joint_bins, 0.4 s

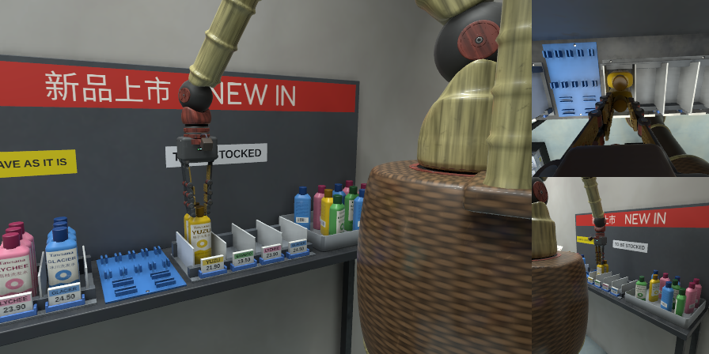R joints -5 27 36 82 0 35 30, 624 52 149, 0 0 -100, -42 -91 0, 29. Torso joints 417. Base. Camera -35 662 368, 58 -80 -16, -81 -59 0

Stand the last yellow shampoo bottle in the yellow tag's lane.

128 127 128 128 128 129 128 74 128 128 128 128
